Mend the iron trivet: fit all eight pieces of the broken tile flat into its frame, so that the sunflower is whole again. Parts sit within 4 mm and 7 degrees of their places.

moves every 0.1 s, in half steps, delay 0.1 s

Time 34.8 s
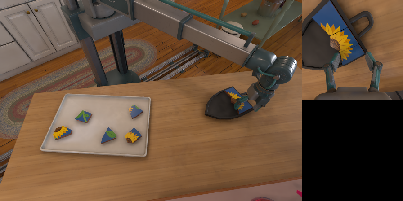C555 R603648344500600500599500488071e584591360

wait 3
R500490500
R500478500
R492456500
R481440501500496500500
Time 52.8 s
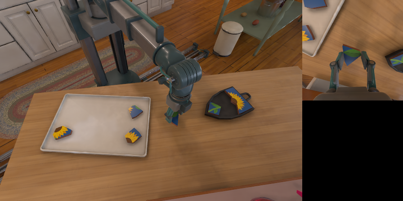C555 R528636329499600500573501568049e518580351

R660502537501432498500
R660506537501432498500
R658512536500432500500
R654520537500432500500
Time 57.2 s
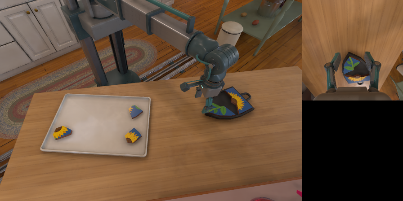C555 R546634341501600500478500598067e534579360

R323500502499460502500
R323500502500462500500
R321506502500462500500
R323514500499462502500
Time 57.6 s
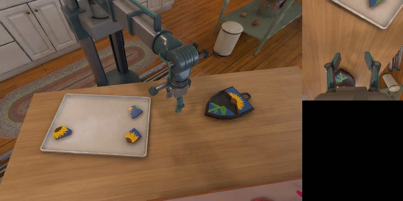C555 R514634341501600500456500590067e502579363

R327528501499462502500
R335538502499464502500
R358546502499470502500
R387546502499476502500
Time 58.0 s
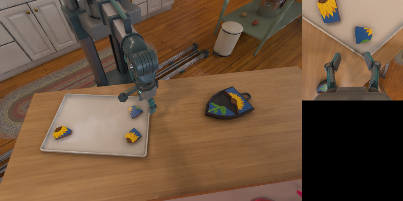C555 R488639341501600500439501579067e478583364

R425540500499484502500
R456530500500490500500
R479518500
hold
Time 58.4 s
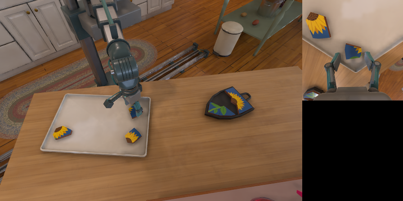C555 R478645341501600500433501574067e470588365

hold
R500500500
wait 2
R500508500
R500518500
R500524500
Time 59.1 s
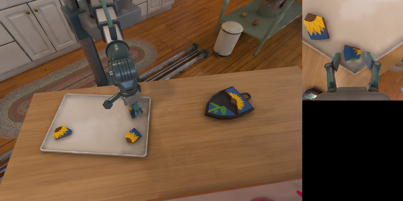C555 R478646341500600500433500574067e469589365

R501524498
R501520498
R500516500
hold
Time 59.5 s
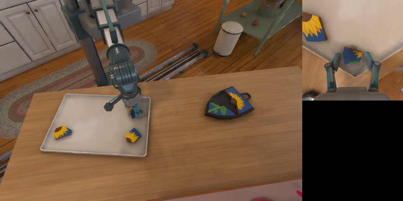C555 R478650341500600500433500574067e469592365

hold
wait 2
R500500500500498500460
R500500500500498500460
R500500500500500500460
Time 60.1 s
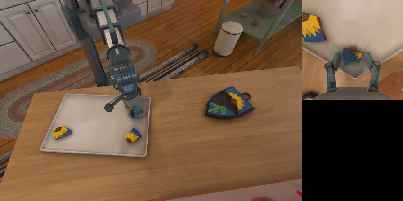C555 R478650341500600500432500574066e469593365

R500500500500500500460
R500500500500500500490
R500500500500500500490
R500494500500500500490
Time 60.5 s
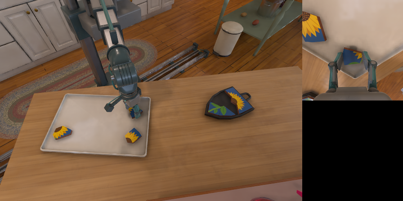C555 R478650341500600500432500574054e469593365

R500484500
R502468501
R502450501500502500500
R510438501500508500500
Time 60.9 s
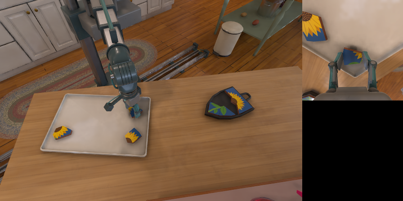C555 R478647341500600500432500574054e469589365

R520434502500518500500
R542444506502536501500
R564462508502556501500
R584480511502574501500
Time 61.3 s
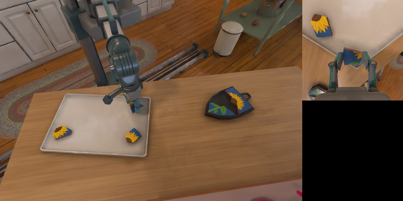C555 R480639342500600500439500579054e472583365

R602492514500586500500
R610496516500594500500
R616498516500600500500
R616500516500602500500
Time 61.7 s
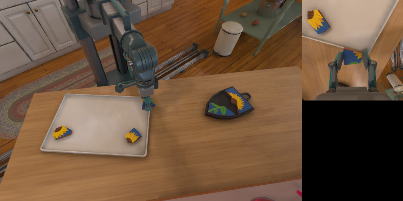C555 R495636344500600500478500598054e485580366

R616500516500602500500
R616500516500602500500
R616500516500602500500
R616500516501602498500
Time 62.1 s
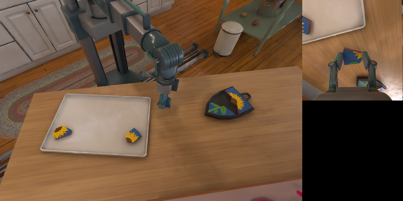C555 R516636346499600500540500592054e505580368

R615500518501602498500
R615500518501602498500
R616500516500602500500
R618500517500602500500
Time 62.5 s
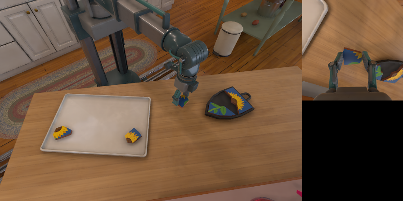C555 R532636349500600500578500562054e518580369

R618500517500602500500
R618502517500602500500
R616506516498602499500
R614512515498600499500
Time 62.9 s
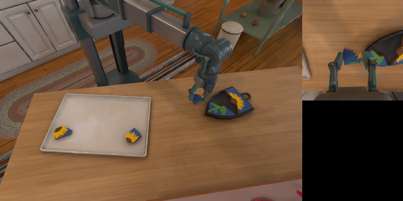C555 R551636351499600500599500510054e535580370

R610520516498598499500
R600528514501588498500
R584532513501574498500
R562530509501554498500
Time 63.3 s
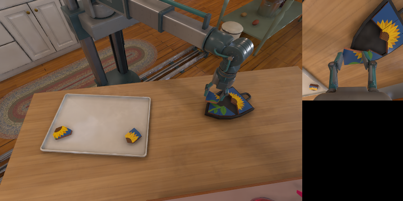C555 R569639354499600500591500458054e551583372

R540522507500534500500
R520514503500518500500
R508508500
hold
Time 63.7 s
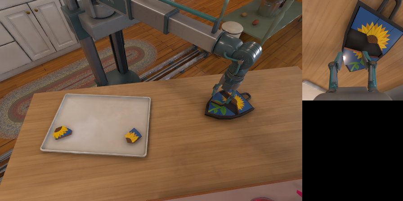C555 R577643355500600500578500437054e559586372

hold
hold
R500504500
R500508500
R500512500
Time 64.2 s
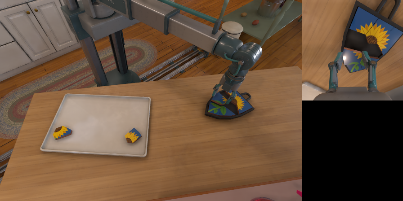C555 R577644355500600500577500436054e559587372

R500514500
R500516500
R500516500
R500514500
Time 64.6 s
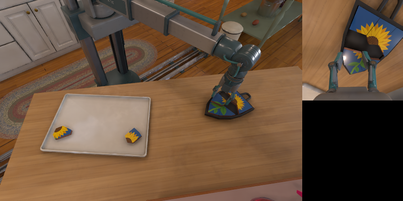C555 R577646355500600500577500436054e559589372

R500512500
hold
hold
hold
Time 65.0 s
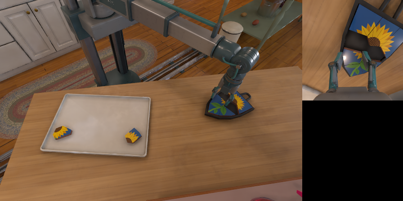C555 R577648355500600500577500436054e559591372

R500502500500500500510
R500502500500500500507
hold
hold
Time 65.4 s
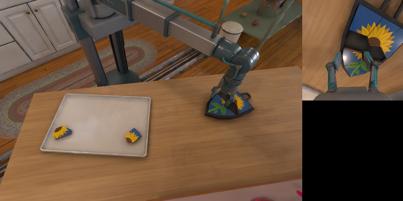C555 R577648355499600500577500436064e559591372

hold
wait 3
R500490500501500498510
R498478499
R492460498500498500500
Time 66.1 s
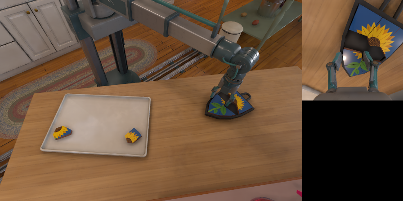C555 R577647355500600500577500436063e559590372

R481446493500494500500
R459440482500486500500
R433442471500476500500
R401456460500466500500
